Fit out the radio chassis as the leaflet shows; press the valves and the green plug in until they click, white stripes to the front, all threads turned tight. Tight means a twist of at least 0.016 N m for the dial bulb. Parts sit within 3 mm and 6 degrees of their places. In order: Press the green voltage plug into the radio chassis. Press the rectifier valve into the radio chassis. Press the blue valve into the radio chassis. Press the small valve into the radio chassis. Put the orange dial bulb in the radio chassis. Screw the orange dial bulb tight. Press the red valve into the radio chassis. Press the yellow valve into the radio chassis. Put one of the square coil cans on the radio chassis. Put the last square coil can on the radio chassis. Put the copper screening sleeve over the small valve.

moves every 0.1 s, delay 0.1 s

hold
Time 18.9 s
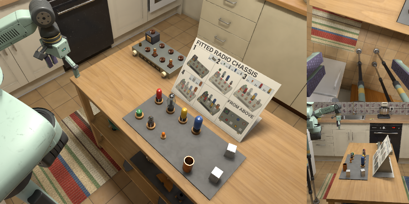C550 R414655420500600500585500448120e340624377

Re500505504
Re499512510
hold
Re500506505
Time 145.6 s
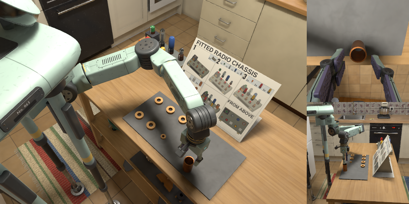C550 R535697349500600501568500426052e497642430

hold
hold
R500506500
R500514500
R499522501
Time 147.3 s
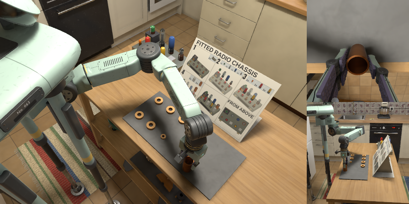C550 R535708349500600500568500426038e497648431

hold
hold
hold
hold
R499493501
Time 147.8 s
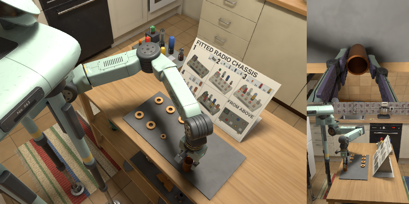C550 R535708349500600500568500426037e497648431

R498486505
R492481518
R486481533
R483484544
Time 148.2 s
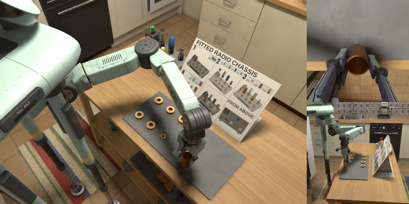C550 R533702353501600500568500426037e496645434

R481488550
R482490553
R483490555
R485490555
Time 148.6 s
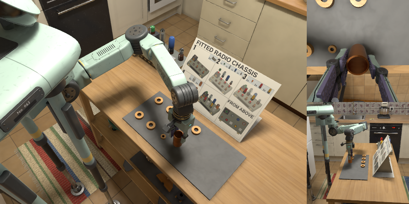C550 R525697374501600500568499426037e486642453

R487490555
R489490554e465504537
R491489555
R493490556
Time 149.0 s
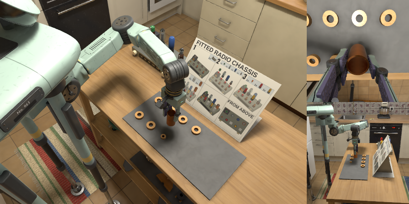C550 R520692397501600500568499426037e471642470

R495490556
R497490555
R499489557e462487518
R501489556e464484514
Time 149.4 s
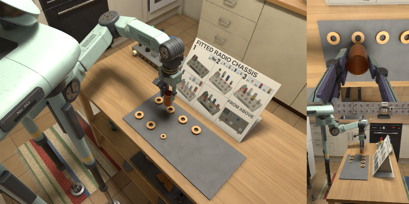C550 R517688421500600500567499426037e455643482

R504489556e471492511
R506490554
R508490556
R510490555e483487502
